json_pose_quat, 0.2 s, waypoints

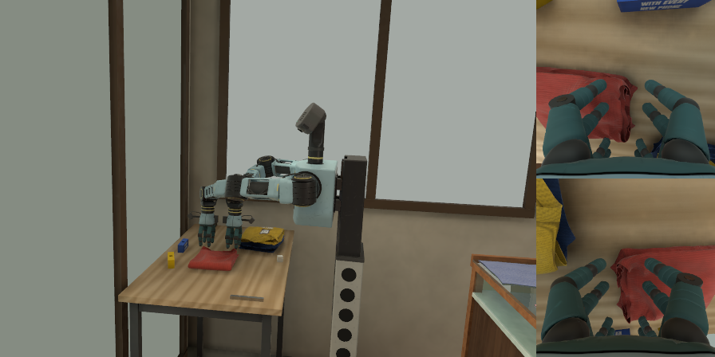R 402 -67 857, -1 7 -100, -7 99 7, 49, tips 18 -33 131, 19 32 131, -19 33 131, -19 -32 131. L 527 -58 857, 0 7 -100, 11 -99 -7, 49, tips 18 33 131, 19 -33 131, -19 -33 131, -19 33 131. Base. Camera -72 1660 1450, 18 -97 -16, -98 -19 4
{"right": {"position": [0.402, -0.067, 0.857], "rotation": [0.001, 0.036, -0.999, -0.035], "gripper": 0.049, "thumb": [0.018, -0.033, 0.131], "index": [0.019, 0.032, 0.131], "middle": [-0.019, 0.033, 0.131], "ring": [-0.019, -0.032, 0.131]}, "left": {"position": [0.527, -0.058, 0.857], "rotation": [0.036, -0.998, -0.053, 0.000], "gripper": 0.049, "thumb": [0.018, 0.033, 0.131], "index": [0.019, -0.033, 0.131], "middle": [-0.019, -0.033, 0.131], "ring": [-0.019, 0.033, 0.131]}, "base": [0.000, 0.000, 0.000]}

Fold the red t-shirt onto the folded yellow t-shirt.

{"right": {"position": [0.402, -0.067, 0.847], "rotation": [0.001, 0.030, -0.999, -0.034], "gripper": 0.050}, "left": {"position": [0.524, -0.057, 0.847], "rotation": [0.032, -0.995, -0.095, 0.001], "thumb": [0.018, 0.032, 0.131], "ring": [-0.019, 0.032, 0.131]}}
